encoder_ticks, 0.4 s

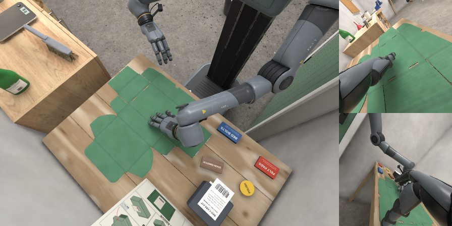R joints -21 14 6 133 76 -81 -59, 385 -157 118, 17 44 -88, 33 82 47, 96, tips 17 -13 122, 29 106 123, 6 107 125, -18 107 121. L joints 33 14 -24 70 54 -79 -60, 592 85 4, -1 9 -100, -9 99 9, 28, tips 58 -103 74, 33 -141 99, 6 -153 101, -22 -144 97. Torso joints 709. Base. Camera 733 212 754, -24 -24 -94, -67 75 -2
1807,2212,2112,3563,2913,1128,1372,96,17,-13,122,29,106,123,6,107,125,-18,107,121,2428,2211,1779,2849,2662,1154,1362,28,58,-103,74,33,-141,99,6,-153,101,-22,-144,97,709,0,0,2048

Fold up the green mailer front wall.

1809,2212,2112,3561,2913,1128,1373,96,17,-13,122,29,106,124,6,107,125,-18,107,121,2429,2206,1775,2827,2662,1169,1349,28,58,-103,74,33,-144,95,6,-153,101,-22,-144,97,709,0,0,2048
